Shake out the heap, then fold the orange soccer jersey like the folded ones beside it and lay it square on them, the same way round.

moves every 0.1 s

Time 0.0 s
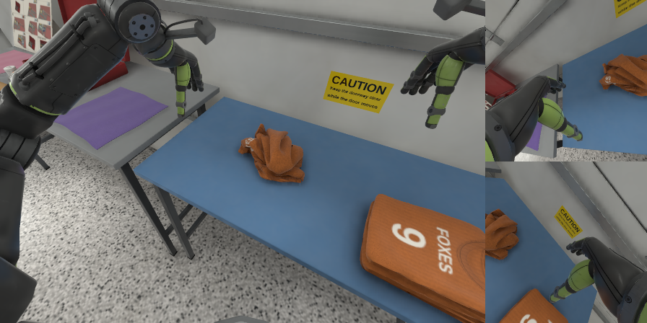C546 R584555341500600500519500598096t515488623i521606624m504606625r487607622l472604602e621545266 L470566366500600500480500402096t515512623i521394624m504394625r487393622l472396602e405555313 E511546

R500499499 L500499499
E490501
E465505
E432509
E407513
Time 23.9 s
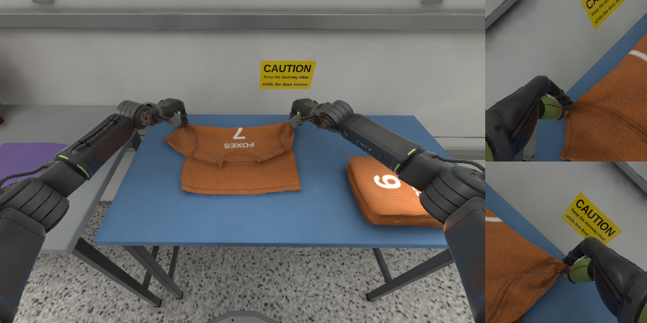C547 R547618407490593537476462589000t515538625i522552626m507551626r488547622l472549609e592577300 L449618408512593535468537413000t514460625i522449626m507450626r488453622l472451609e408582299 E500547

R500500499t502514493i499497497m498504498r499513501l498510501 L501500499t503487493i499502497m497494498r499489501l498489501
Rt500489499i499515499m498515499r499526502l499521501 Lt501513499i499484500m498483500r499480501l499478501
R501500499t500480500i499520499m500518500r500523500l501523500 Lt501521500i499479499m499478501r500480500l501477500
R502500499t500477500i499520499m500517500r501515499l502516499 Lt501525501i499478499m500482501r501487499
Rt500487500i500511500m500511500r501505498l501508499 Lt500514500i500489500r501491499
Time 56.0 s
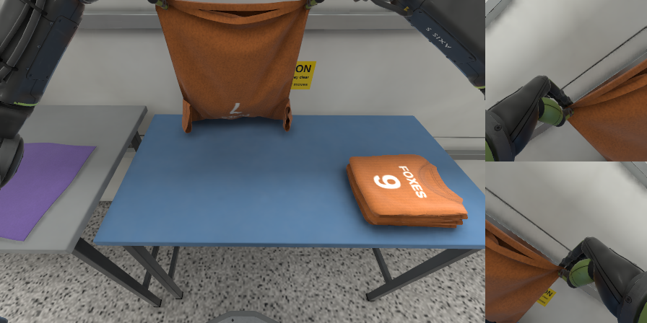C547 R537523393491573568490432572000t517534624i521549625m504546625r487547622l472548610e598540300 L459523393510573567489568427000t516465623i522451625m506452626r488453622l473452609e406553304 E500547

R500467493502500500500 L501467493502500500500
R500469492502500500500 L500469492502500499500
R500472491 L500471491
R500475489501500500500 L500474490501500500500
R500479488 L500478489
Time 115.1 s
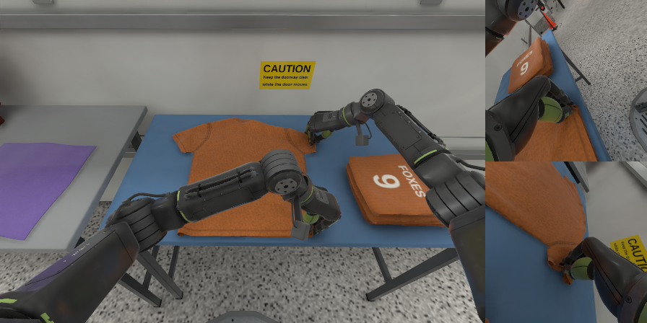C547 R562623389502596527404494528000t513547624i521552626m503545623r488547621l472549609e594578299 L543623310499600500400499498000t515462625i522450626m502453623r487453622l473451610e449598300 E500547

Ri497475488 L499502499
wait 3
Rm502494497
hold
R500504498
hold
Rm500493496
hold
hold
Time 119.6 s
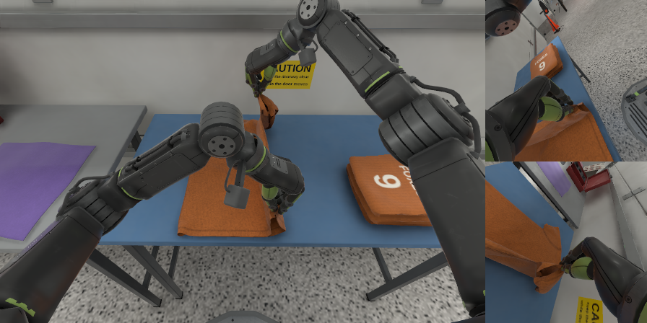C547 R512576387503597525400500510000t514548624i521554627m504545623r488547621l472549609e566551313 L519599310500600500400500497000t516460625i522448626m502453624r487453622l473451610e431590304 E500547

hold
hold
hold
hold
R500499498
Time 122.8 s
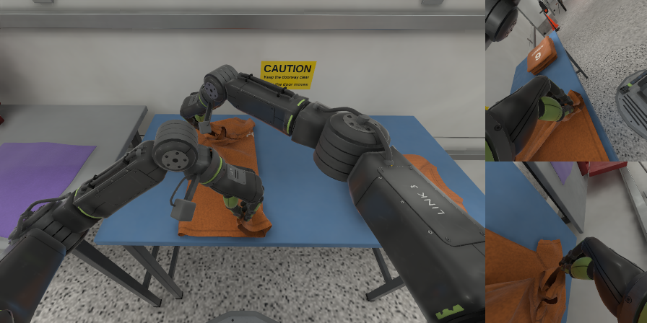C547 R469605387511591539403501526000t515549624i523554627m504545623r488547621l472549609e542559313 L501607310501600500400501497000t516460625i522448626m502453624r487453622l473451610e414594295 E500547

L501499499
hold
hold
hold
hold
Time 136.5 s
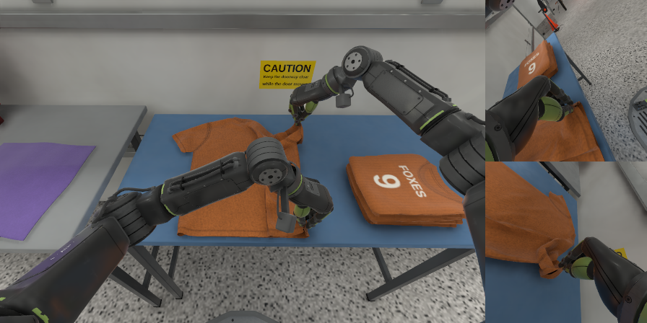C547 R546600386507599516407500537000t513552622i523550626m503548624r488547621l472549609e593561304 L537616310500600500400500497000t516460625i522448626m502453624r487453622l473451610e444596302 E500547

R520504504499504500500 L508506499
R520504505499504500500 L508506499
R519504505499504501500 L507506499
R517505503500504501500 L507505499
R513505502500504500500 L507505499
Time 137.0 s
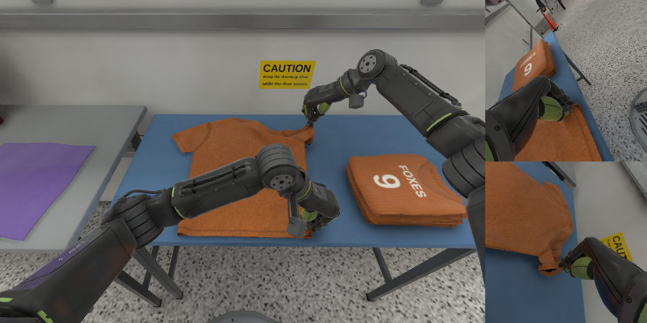C547 R556604389506599513410500544000t513552622i523550626m503548624r488547621l472549609e594562303 L542620310499600500400499498000t516460625i522448626m502453624r487453622l473451610e448597301 E500547

R509505501499504500500 L506504498
R504506500499504500500 L503503499
R501507498499504500500e502500499 L502501499
R500508497499503500500 L501500499
R500508496499503501500
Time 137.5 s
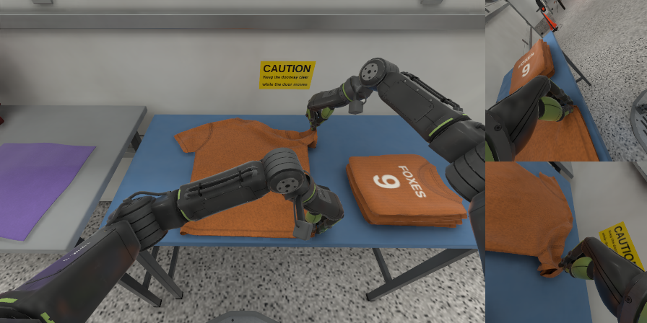C547 R559608389507599511414500550000t513552622i523550626m503548624r488547621l472549609e595563302 L544622310499600500400499498000t516460625i522448626m502453624r487453622l473451610e450598300 E500547

R500509495499503501500 L500500499
R500508494499503501500
R499507493498503501500
R498507492498503501500
R497506491498503501500
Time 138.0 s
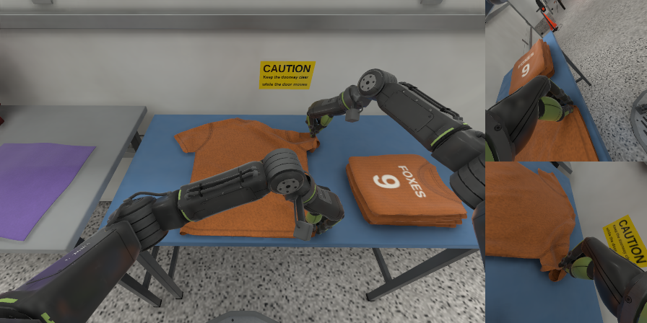C547 R559613386505600508417500555000t513552622i523550626m503548624r488547621l472549609e598566300 L544622310499600500400499498000t516460625i522448626m502453624r487453622l473451610e450598300 E500547

R497506490498504501500
R497505488498504502500
R497505487498503502500 L500499499
R497505488498503502500
R496505488498503501500
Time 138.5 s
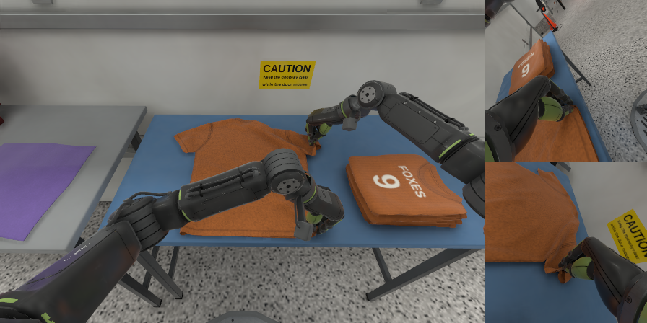C547 R558617380503600504420500560000t513552622i523550626m503548624r488547621l472549609e602568296 L545622310499600500400499498000t516460625i522448626m502453624r487453622l473451610e450598300 E500547

R496504488498503501500
R496503488498503502500
R497503490498503502500
R498503492
R498501495499501500500
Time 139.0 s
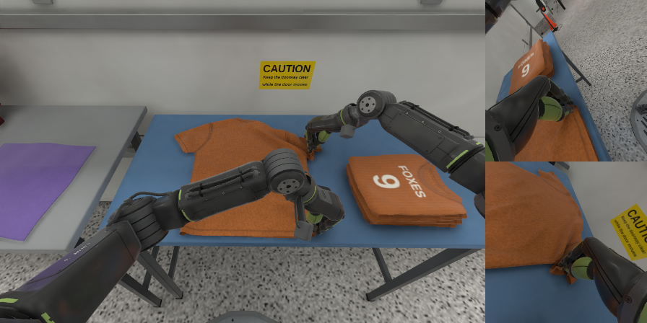C547 R557619375500600501423500564000t513552622i523550626m503548624r488547621l472549609e606570293 L545622310499600500400499498000t516460625i522448626m502453624r487453622l473451610e450598300 E500547

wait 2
R499499499
Rt504511495i497489495 Lt505461478i496526487
Rt503502499i498496498m500503500r499506501l499506501 Lt503473487i498516493m502501498r499494500l499495500
Rt502484502i499510501m499514502r499515501l498515501 Lt500499497i499496499m501486501r499485501l497481501
Rt502470503i500518501m500522502r499523501l500521500 Lt498518500i498482499m500476501r499478500l499474500
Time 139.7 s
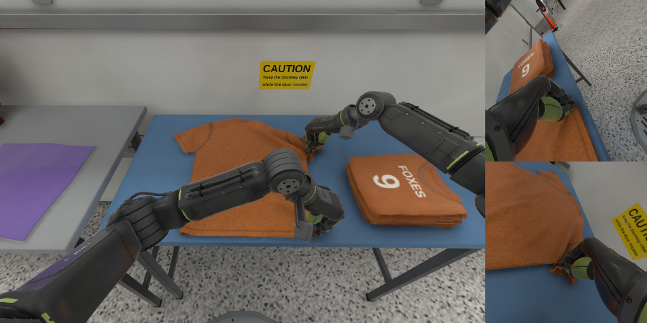C547 R556620375500600500424500565000t513552622i522550625m503550623r487553622l471555610e606570293 L545622310499600500400499498000t517459624i525447626m504450624r487448622l472445610e450598300 E500547

Rt503468503i499523500m500518502r500516500 Lt498522500i497481500m501481501r500484500l500482500
Rt503462504i499523500m500514502r501509499 Lt499521501i498482499m501485500r501492499l502492499
Rt501486500i499510499m501507500r501506499l501507499 Lt500508500i499493499m501494500r501494499l501497499
Rt500498500i500502500m501505500 Lt500501500
Rr500503500 Li500501500
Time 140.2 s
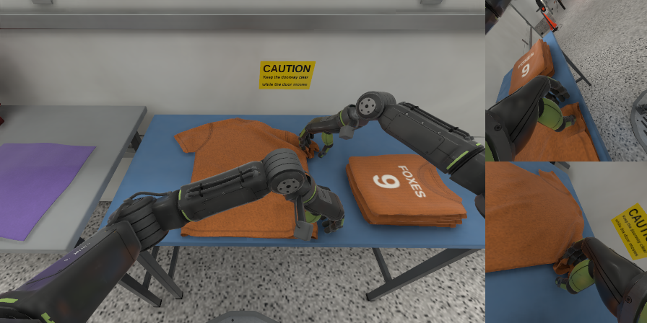C547 R556620375500600500424500565040t515518624i521574625m504571626r487572621l472574609e606570293 L545622310499600500400499498038t515480624i521427625m504428625r487429621l472426609e450598300 E500547

Rl500501500 L499499500r500498500
Rt500502500i500499500
R499498499
hold
L499498499
R500498499 L498498499
hold
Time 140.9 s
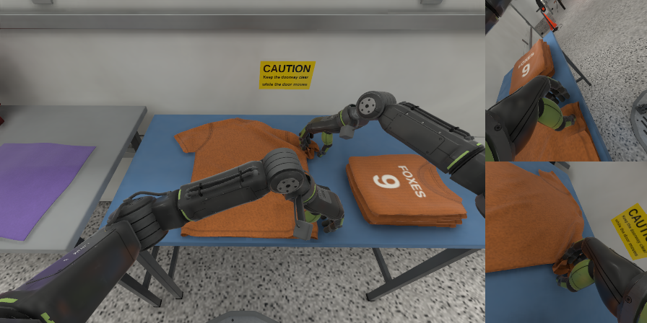C547 R556620375500600500424500565036t515521625i521573625m504572625r487573621l472575609e606569293 L544622310499600500400499498036t515479624i521428625m504428625r487427621l472425609e450598300 E500547

R499497499 L498498499
R499494499 L498494499
R500491499 L497489499
R501487498500501500500 L497483500
R501484498e504491498 L496480500
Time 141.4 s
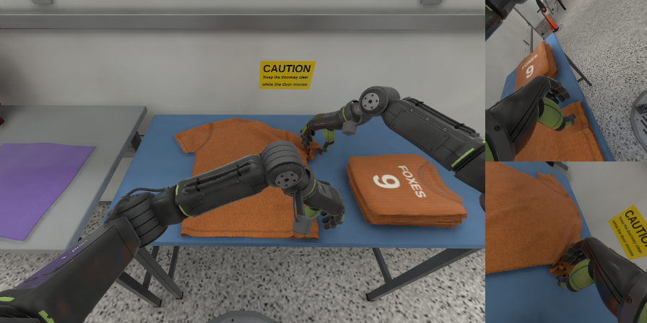C547 R557616374500600500424500565036t515521625i521573625m504572625r487573621l472575609e607568292 L543617310499600500400499498036t515479624i521428625m504428625r487427621l472425609e449596301 E500547

R502482499501502500500 L495481500500500499500
R502482498 L493484500
R502484498500501500500 L491489502500499500500
R501487499499501500500 L489492504501497500500
R501491499500502500500 L484494508501496500500
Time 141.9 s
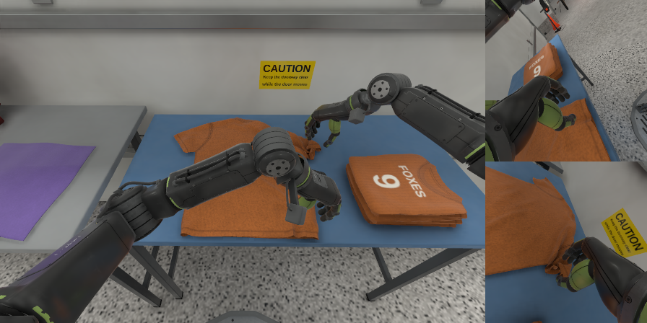C547 R558608374500600500426500567036t515521625i521573625m504572625r487573621l472575609e608564292 L539611312500600501400500495036t515479624i521428625m504428625r487427621l472425609e447593303 E500547

R501493499500502500500 L479494511500495500500
R502495499500502500500 L475495514500493501500
R501495499500502500500 L472495517501492501500
R502495499501502500500 L469496520501491500500
R502495500501502499500 L466496522501489500500
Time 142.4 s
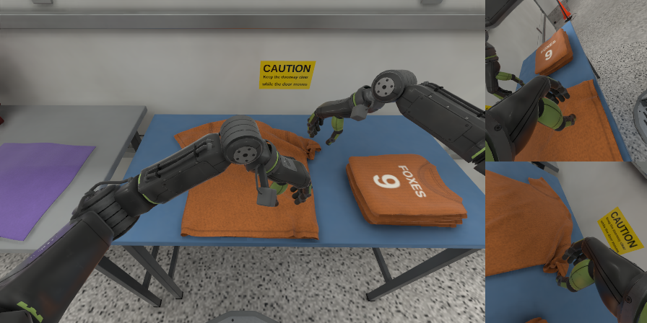C547 R560606374500600501429499570036t515521625i521573625m504572625r487573621l472575609e610563291 L524609322500600502402500480036t515479624i521428625m504428625r487427621l472425609e436593303 E500547

R502495500501503499500 L463496525501488501500
R501496499500503499500 L460496527501488501500
R502496499500503499500 L458496528501487501500
R502496500501503499500 L457497529501486501500
R502496500501503499500 L456497530501485502500
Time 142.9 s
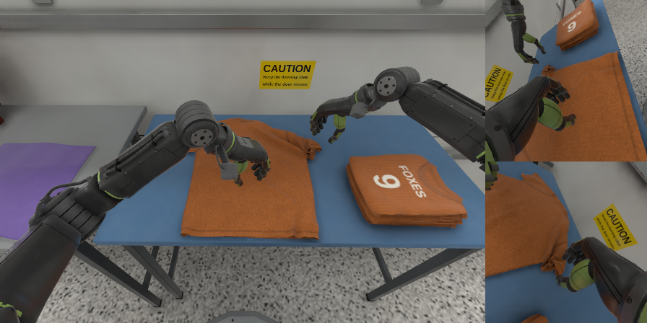C547 R561604374502600502433500574036t515521625i521573625m504572625r487573621l472575609e611562290 L503607337497600503410499457036t515479624i521428625m504428625r487427621l472425609e420591300 E500547

R502497499501503500500 L455497531501485502500
R502497499501503499500 L454496532502485501500
R502497499501503499500 L454497532502485501500
R501496500501503499500 L454498532501485502500
R502497500 L456497531501485502500
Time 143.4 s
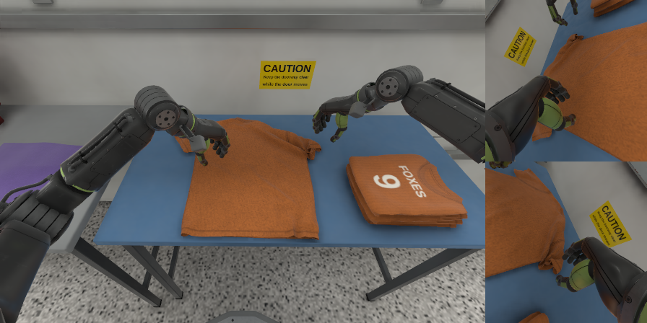C547 R563603375503600503437500578036t515521625i521573625m504572625r487573621l472575609e612561289 L478606355494600504426498433036t515479624i521428625m504428625r487427621l472425609e408588296 E500547

R502497500500502499500 L457497531501486502500
R502497499500503499500 L458497530501486501500
R501497499501503499500 L460497528501487501500
R501497500501503499500 L461497526501487502500
R501497500 L465497524501488502500
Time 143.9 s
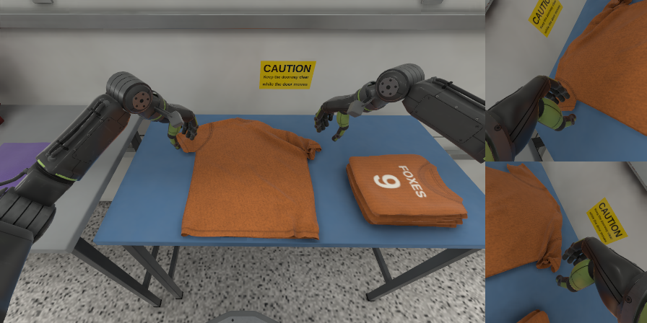C547 R564602375505600504441500581036t515521625i521573625m504572625r487573621l472575609e612561289 L457605371490600503445497416036t515479624i521428625m504428625r487427621l472425609e403584295 E500547

R502497499501502500500 L468498522501489501500
R502497499501502500500 L471498520500491501500
R501498499500502499500 L476497516500492501500
L486497509501495501500
hold
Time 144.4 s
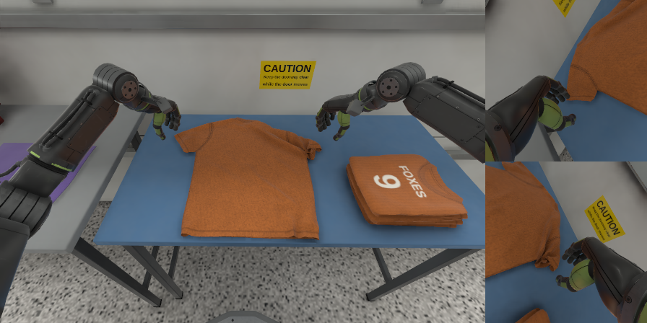C547 R565602375506600504443500582036t515521625i521573625m504572625r487573621l472575609e613560288 L445604380489599501457496410036t515479624i521428625m504428625r487427621l472425609e403581296 E500547

hold
R500498499
hold
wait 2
L500500499
hold
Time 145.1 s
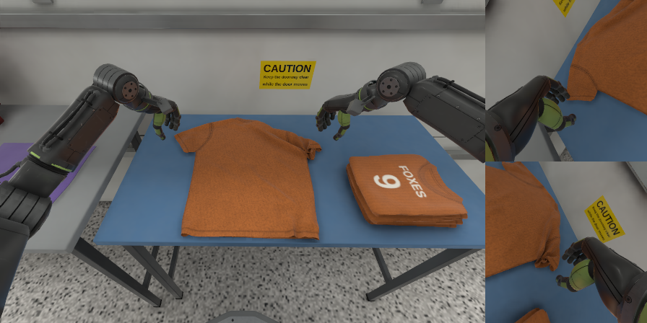C547 R565602375506600504443500582036t515521625i521573625m504572625r487573621l472575609e613560288 L445605380489599502457497410036t515479624i521428625m504428625r487427621l472425609e403581296 E500547

hold
hold
R499500500501499500500 L510498491500503499500
R499502501501497501500 L521497483500507499500
R500502501500495501500 L527497478500509499500
R500502501500495501500 L530497476500510499500
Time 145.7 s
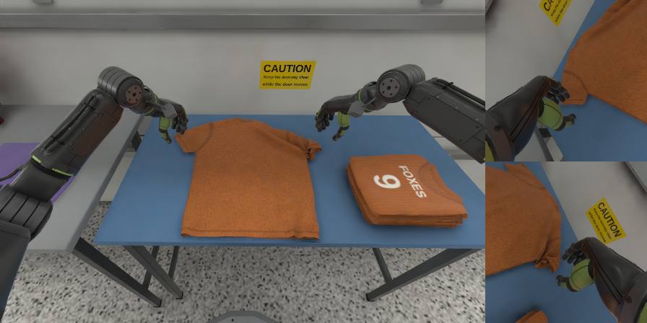C547 R565603376505600505440499580036t515521625i521573625m504572625r487573621l472575609e612561289 L452604374490599503450497414036t515479624i521428625m504428625r487427621l472425609e403582295 E500547

R499502501501495500500 L532497474499511499500
R500503501501495500500 L534497472499512498500
R500503502501494501500 L536497471499513498500
R499503502500493501500 L537497471499513499500
R499503502500493501500 L538497470499513499500
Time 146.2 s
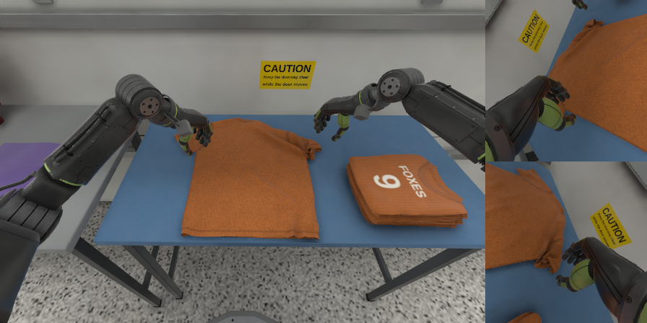C547 R564605377503600506431498573036t515521625i521573625m504572625r487573621l472575609e611563290 L471603359493600504431497427036t515479624i521428625m504428625r487427621l472425609e406586296 E500547

R499503502501494501500 L538497470499513498500
R499504502501494501500 L538497470499513498500
R499504502501493501500 L539497470499513499500
R499504502500493501500e495500504 L538497471498512499500
R499504502500494500500 L536497472498512498500
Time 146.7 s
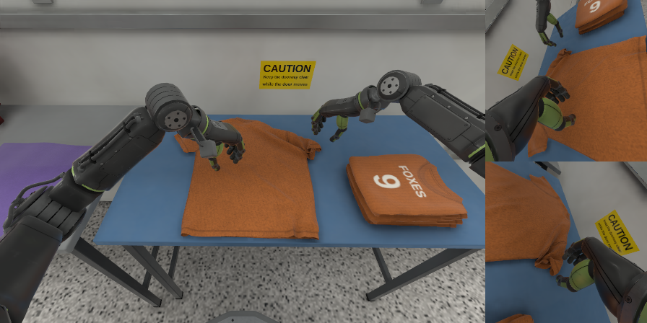C547 R564608379500600507423496563036t515521625i521573625m504572625r487573621l472575609e609564292 L492602343495600503416498446036t515479624i521428625m504428625r487427621l472425609e414588299 E500547

R499503502501494500500 L534498474499512499500
R499504501501494501500 L533499475499511499500
R499504501500495501500 L533500476499510499500
R499504501500495500500 L532502477499510499500
R499504501500495500500 L534504477499511499500
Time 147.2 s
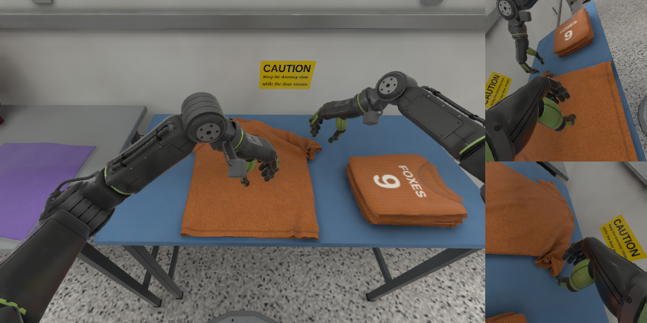C547 R564610380498600507417495555036t515521625i521573625m504572625r487573621l472575609e606566294 L511602330497600502407498464036t515479624i521428625m504428625r487427621l472425609e426590303 E500547

R499505501500496500500 L535506476499511499500
R498505501500497500500 L535509476499511500500
R499504500500498500500 L534511477499510500500
R499504500 L532511478499509499500
R499505499500499500500 L530512480500509499500
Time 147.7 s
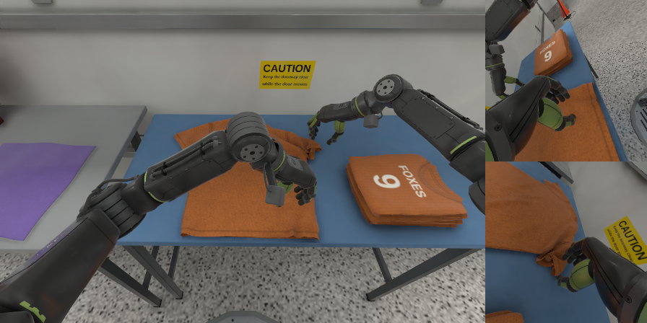C547 R564613381498600507414494551036t515521625i521573625m504572625r487573621l472575609e603567295 L530608318498600500401498483036t515479624i521428625m504428625r487427621l472425609e440592304 E500547

R498506499 L526513482500508499500
R498507500501499500500 L523513484499507499500
R499507500 L517512488500505499500
R499507499500499500500 L512511492500504500500
R499506499 L507511495
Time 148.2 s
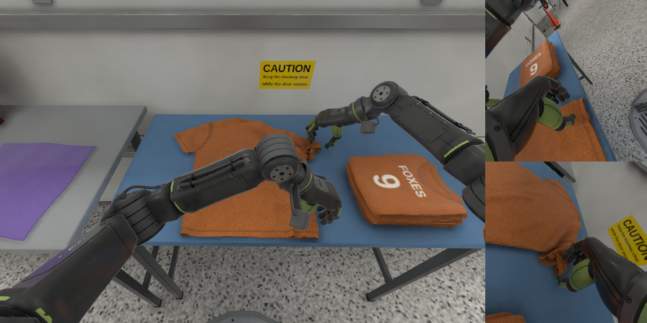C547 R563618381497600507413494549036t515521625i521573625m504572625r487573621l472575609e602570296 L541615311498600500400498495036t515479624i521428625m504428625r487427621l472425609e449595302 E500547

R499506500 L503511497500501500500
R499506500500499500500 L501511498500501499500
R499506499 L501510498
R499506499 L501510498
R499504499 L501508498500501500500
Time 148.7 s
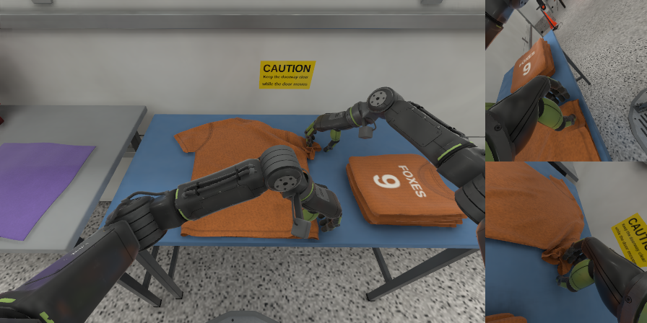C547 R563622381497600507412494548036t515521625i521573625m504572625r487573621l472575609e601572296 L543621310498600499400498496036t515479624i521428625m504428625r487427621l472425609e449598300 E500547

R499502499 L500504499
hold
L499499499
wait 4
L498498500
hold
